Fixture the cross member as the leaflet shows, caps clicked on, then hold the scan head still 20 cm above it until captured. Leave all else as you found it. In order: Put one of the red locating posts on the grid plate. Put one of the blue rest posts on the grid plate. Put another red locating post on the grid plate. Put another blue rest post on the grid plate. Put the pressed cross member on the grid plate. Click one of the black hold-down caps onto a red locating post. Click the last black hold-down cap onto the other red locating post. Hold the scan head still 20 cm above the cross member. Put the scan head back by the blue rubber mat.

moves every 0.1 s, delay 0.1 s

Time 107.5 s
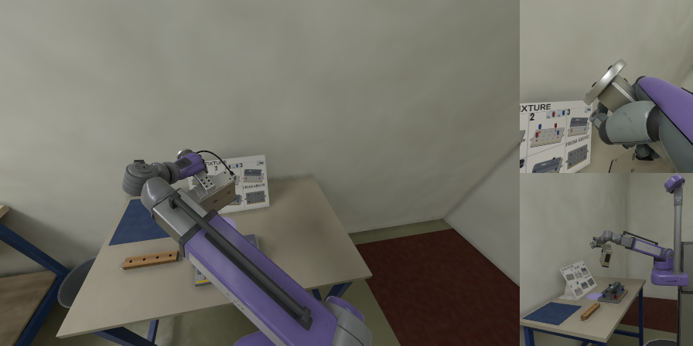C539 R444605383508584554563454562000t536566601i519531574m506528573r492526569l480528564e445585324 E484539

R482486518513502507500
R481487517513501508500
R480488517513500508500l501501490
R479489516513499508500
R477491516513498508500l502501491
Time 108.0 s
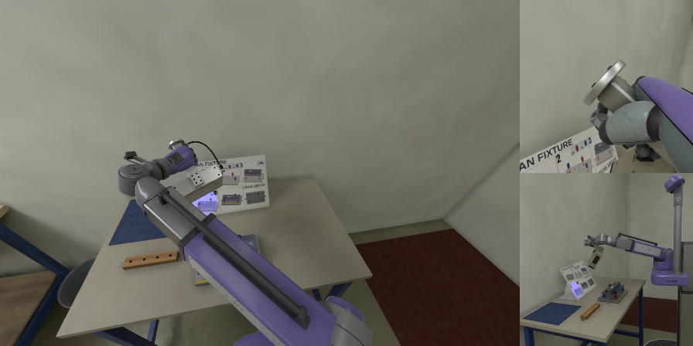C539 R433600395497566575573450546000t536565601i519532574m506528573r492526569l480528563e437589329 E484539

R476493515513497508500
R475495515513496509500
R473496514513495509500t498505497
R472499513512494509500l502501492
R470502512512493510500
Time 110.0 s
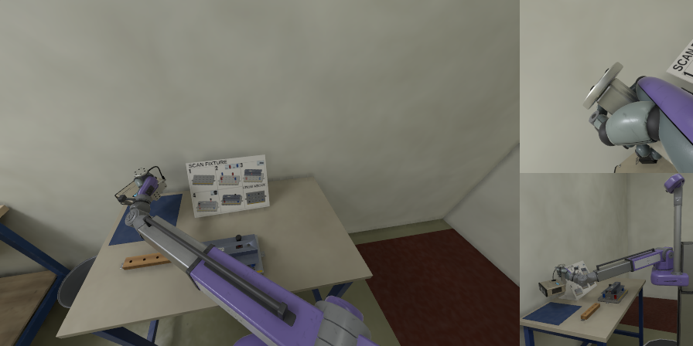C539 R361639414426487566567477571000t535564602i519532574m506528573r491526568l480528563e401650349 E484539

R487544496497492505500
R491542497497494504500
R495536497497495502500l503501497
R499530498
R501523498499499501500i501498497
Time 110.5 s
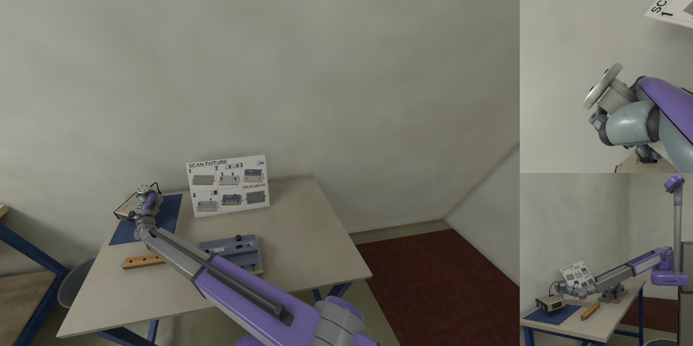C539 R353665413418485555557485581000t535564602i519532574m506528573r491526568l479528564e399674350 E484539

R501515499t499506497
R501510499l504501497
R502506500i501499497
R502504500
R501504499
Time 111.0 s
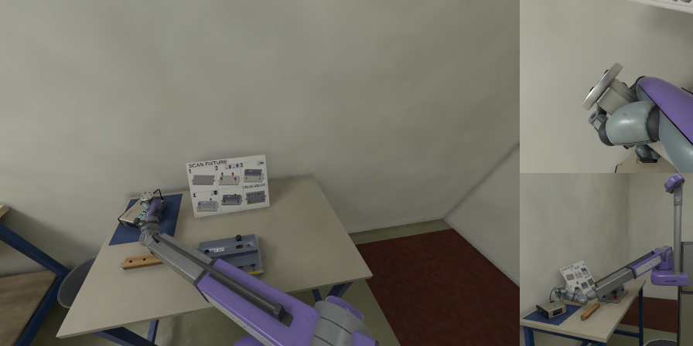C539 R353674412418485555556485581000t536564602i519531574m506528573r491526569l480528564e399680350 E484539

R501503499
Rt498506496
hold
hold
Rt500497494i498504510m500500501l501500500
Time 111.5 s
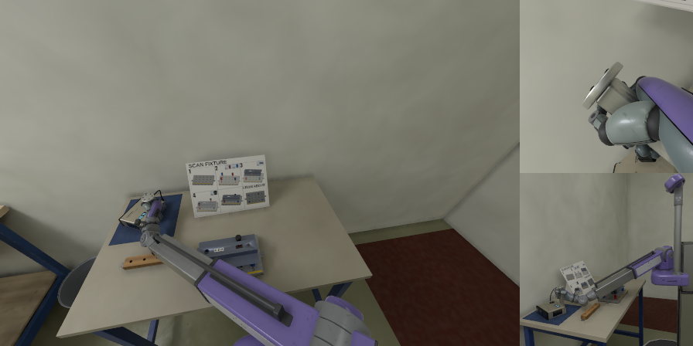C539 R352675413417486555556484581000t536564602i519531574m506528573r492526569l481529564e398682351 E484539

Rt501485503i499509529m500504512r500500504l500500501
Rt496465513i502533548m499521536r499506525l500502511
Rt487444519i506556537m499547546r496538550l495520533
Rt487442513i503558514m498562534r496565545l492551537
Rt489459504i498534498m499549514r497569521l491563521
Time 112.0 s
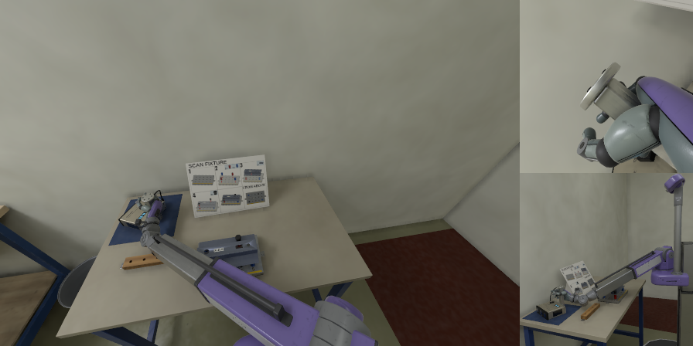C539 R353676413417486555556485581035t529519618i523575624m505561618r489546611l477539591e398682351 E484539

Rt490480500i498517496m500530501r500540502l496550500
Rt492494500i498506498m500515498r500519497l500522494
Rt495499501i499501500m500508499l501511495
Rt498500501i500504499r500504499
R502500497499500500500l501503499
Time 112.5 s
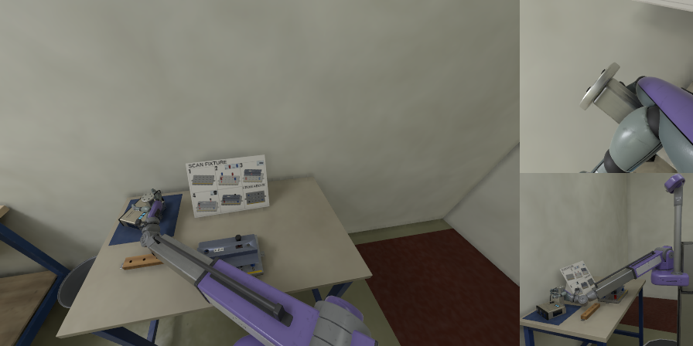C539 R353676413418485555556485581093t516490620i520600620m504605623r487605620l471600599e398682351 E484539

R509502493496500498500t500500501l501501499
R517503488494500496500t500500501
R524503485493500495500
R527502482494500496500
R528500481t500500501
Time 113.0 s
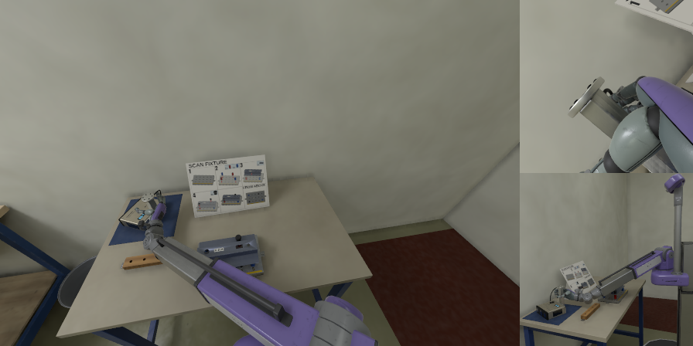C539 R360678408417495555556489582093t515490621i521604619m504605623r488605619l472602598e405679346 E484539

R529497480
R531491479
R533483478
R535475477
R533470478
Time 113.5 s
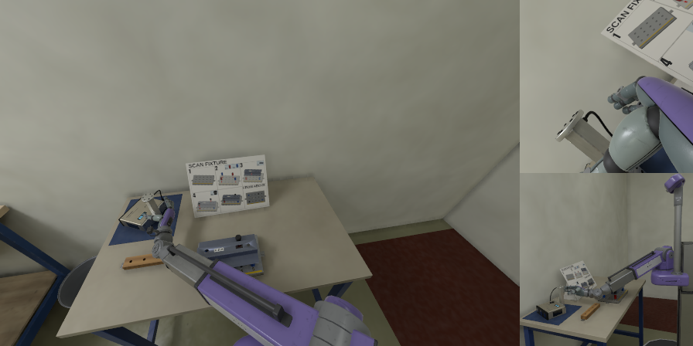C539 R377674396417497555555490583093t515490622i521604619m504605623r488605619l472602598e421674335 E484539

R528466481500500500500
R522469485
R516475490
R510484494
R505492498
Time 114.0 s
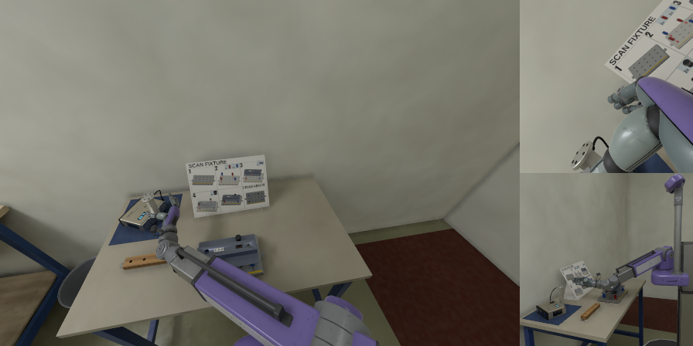C539 R389659388417497555555490583093t515490622i521604619m504605623r488605619l472602598e435660326 E484539

R502497499
R501499500
hold
hold
hold
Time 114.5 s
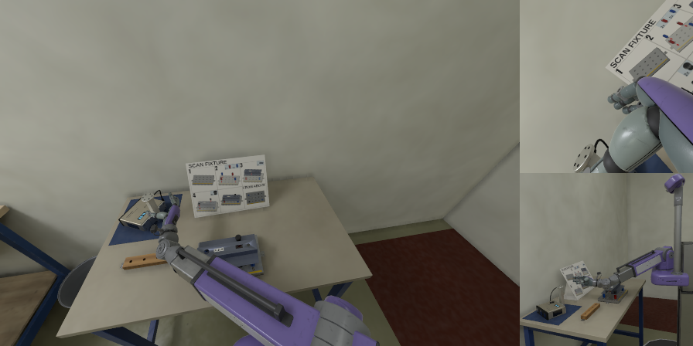C539 R389658388417497555555490583093t515490622i521604619m504605623r488605619l472602598e436659325 E484539

hold
hold
hold
hold
hold
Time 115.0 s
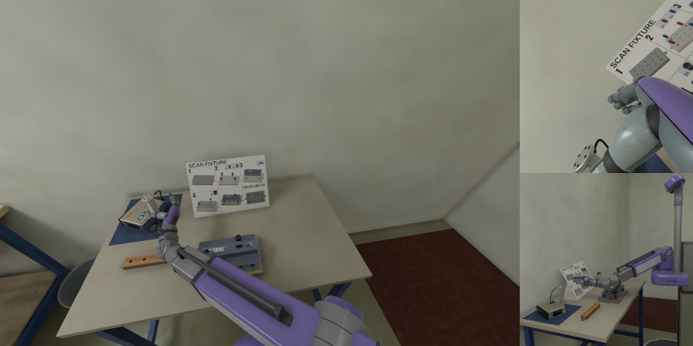C539 R389658388417497555555490583093t515490622i521604619m504605623r488605619l472602598e436659325 E484539

done
